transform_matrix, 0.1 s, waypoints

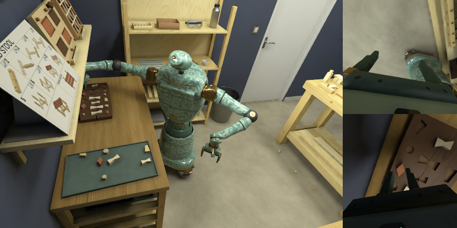R 390 -718 953, -4 -19 -98, -98 22 0, 32. L 348 383 701, 0 0 -100, 0 -100 0, 110. Base. Camera 1332 429 1869, -71 -28 -64, -42 90 8
right matrix: -0.214 -0.976 -0.043 0.390 -0.956 0.219 -0.195 -0.718 0.199 -0.001 -0.980 0.953; gripper: 0.032
left matrix: 1.000 0.001 -0.001 0.348 0.001 -1.000 0.000 0.383 -0.001 0.000 -1.000 0.701; gripper: 0.110
base: 0.000 0.000 0.000

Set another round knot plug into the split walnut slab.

right matrix: -0.217 -0.975 -0.043 0.391 -0.954 0.221 -0.201 -0.719 0.205 -0.003 -0.979 0.953
left matrix: 1.000 0.001 -0.001 0.348 0.001 -1.000 0.000 0.383 -0.001 0.000 -1.000 0.702
base: 0.002 0.001 0.002
